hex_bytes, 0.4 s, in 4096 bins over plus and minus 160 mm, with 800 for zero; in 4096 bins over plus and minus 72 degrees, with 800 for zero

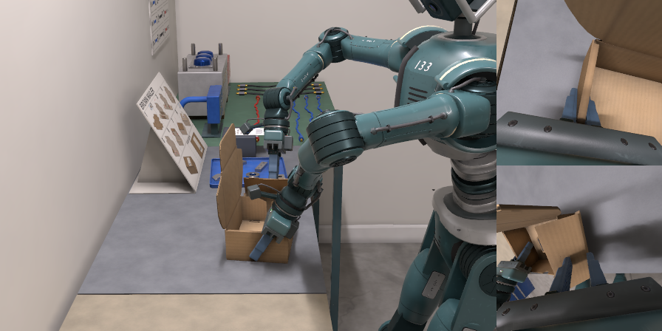R 54 623 1634, -7 91 -42, 14 42 90, 27. L 7 704 1387, -52 85 7, 14 0 99, 9. Base. Camera 727, -1 34 94, 100 2 0

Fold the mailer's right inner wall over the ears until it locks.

7FC7808EA7D581D7F3630800800800800800800FFF800800800
